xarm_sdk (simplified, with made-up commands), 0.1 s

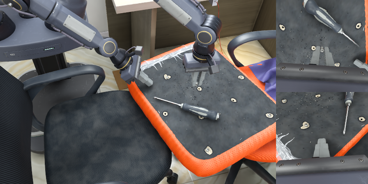R 390 410 655, 25 64 -73, 93 -37 0, 0. L 485 556 721, 1 0 -100, -12 -99 0, 11. Camera 1095 192 1470, -63 16 -76, 24 97 0
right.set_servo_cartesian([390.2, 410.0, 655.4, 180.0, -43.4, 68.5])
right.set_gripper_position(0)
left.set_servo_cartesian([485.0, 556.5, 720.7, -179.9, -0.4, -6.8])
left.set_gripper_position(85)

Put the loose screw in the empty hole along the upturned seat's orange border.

right.set_servo_cartesian([390.0, 410.0, 653.0, 180.1, -43.2, 68.5])
left.set_servo_cartesian([504.7, 505.0, 720.5, -180.0, -0.3, -6.8])
left.set_gripper_position(56)
